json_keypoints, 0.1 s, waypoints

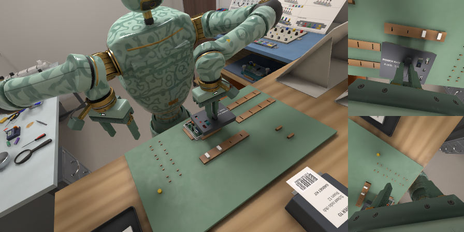R 427 -278 181, -1 0 -100, -71 -70 1, 78. L 469 19 106, 0 0 -100, -9 -100 0, 13. Base. Camera 822 -239 533, -69 23 -68, 48 86 -20
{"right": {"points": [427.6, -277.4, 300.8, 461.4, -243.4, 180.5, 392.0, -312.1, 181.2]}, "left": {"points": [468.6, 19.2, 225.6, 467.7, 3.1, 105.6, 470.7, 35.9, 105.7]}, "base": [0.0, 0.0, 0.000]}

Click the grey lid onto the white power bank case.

{"right": {"points": [427.3, -276.4, 300.3, 461.1, -242.4, 180.0, 391.8, -311.1, 180.7]}, "left": {"points": [455.8, 3.2, 213.4, 456.1, -7.0, 93.4, 456.4, 13.0, 93.4]}, "base": [0.3, -0.1, 0.000]}
